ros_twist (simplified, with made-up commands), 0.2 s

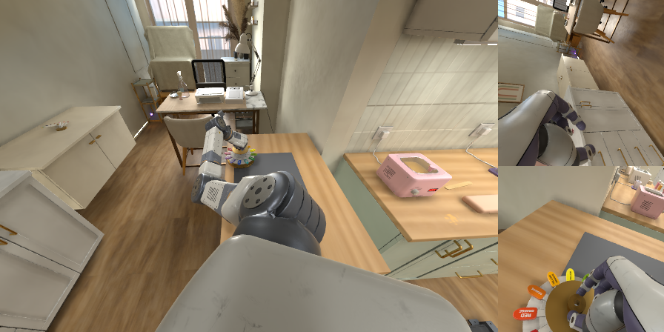R 342 -787 104, 13 -35 -93, -93 -35 0, 12, tips 15 28 124, 15 65 125, 7 44 62, -10 42 56, -22 41 51. L 480 339 324, 55 15 -82, -35 93 -6, 12, tips 15 -28 125, 16 -66 126, 7 -43 74, -10 -40 66, -22 -39 59. Base. Head -73 42. Camera 75 -80 640, 22 -71 -67, -96 -29 0

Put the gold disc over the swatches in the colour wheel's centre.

right_twist: {linear: {x: 0.001, y: -0.006, z: -0.013}, angular: {x: -0.05, y: 0.10, z: -0.02}}
right_gripper: {position: 0.000}
right_thumb: {thumb_x: 0.000, thumb_y: 0.000, thumb_z: 0.000}
right_index: {index_x: 0.000, index_y: 0.000, index_z: 0.000}
right_middle: {middle_x: 0.000, middle_y: 0.000, middle_z: 0.000}
right_ring: {ring_x: 0.000, ring_y: 0.000, ring_z: 0.000}
right_little: {little_x: 0.000, little_y: 0.000, little_z: 0.000}
left_twist: {linear: {x: 0.000, y: 0.000, z: 0.000}, angular: {x: 0.00, y: 0.00, z: 0.00}}
left_gripper: {position: 0.012}
left_thumb: {thumb_x: 0.000, thumb_y: 0.000, thumb_z: 0.000}
left_index: {index_x: 0.000, index_y: 0.000, index_z: 0.000}
left_middle: {middle_x: 0.000, middle_y: 0.000, middle_z: 0.000}
left_ring: {ring_x: 0.000, ring_y: 0.000, ring_z: 0.000}
left_little: {little_x: 0.000, little_y: 0.000, little_z: 0.000}
cmd_vel: {linear: {x: 0.000, y: 0.000}, angular: {z: 0.00}}
head: {pan: 0.00, tilt: 0.00}
